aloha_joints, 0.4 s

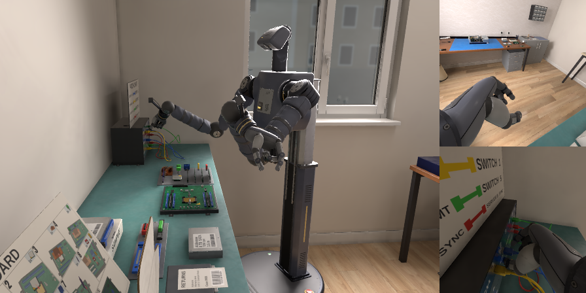R joints 24 29 8 93 -21 -95 103, 553 -575 174, 52 -25 -81, -39 -92 3, 18, tips 14 24 124, 15 71 125, 6 43 71, -10 41 63, -21 39 56. L joints 45 9 28 91 -72 -104 103, 464 607 286, 27 61 -74, 91 -42 -1, 17, tips 15 -24 124, 15 -70 125, 6 -43 74, -10 -40 66, -22 -39 59. Torso joints 788. Base. Camera 965 1389 577, -39 -89 -25, -92 40 1
[0.787, 0.158, 0.494, 1.580, -1.263, -1.813, 1.790, 0.18, 0.015, -0.024, 0.124, 0.015, -0.070, 0.125, 0.006, -0.043, 0.074, -0.010, -0.040, 0.066, -0.022, -0.039, 0.059, 0.416, 0.506, 0.131, 1.616, -0.362, -1.654, 1.805, 0.18, 0.014, 0.024, 0.124, 0.015, 0.071, 0.125, 0.006, 0.043, 0.071, -0.010, 0.041, 0.063, -0.021, 0.039, 0.056, 0.788, 0.000, 0.000, 0.000]

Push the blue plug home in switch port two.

[0.785, 0.159, 0.496, 1.583, -1.262, -1.812, 1.788, 0.18, 0.015, -0.024, 0.124, 0.015, -0.069, 0.125, 0.006, -0.044, 0.074, -0.010, -0.040, 0.066, -0.021, -0.039, 0.058, 0.387, 0.494, 0.136, 1.663, -0.370, -1.676, 1.806, 0.19, 0.015, 0.023, 0.124, 0.015, 0.070, 0.125, 0.006, 0.043, 0.074, -0.010, 0.041, 0.066, -0.021, 0.039, 0.059, 0.788, 0.000, 0.000, 0.000]
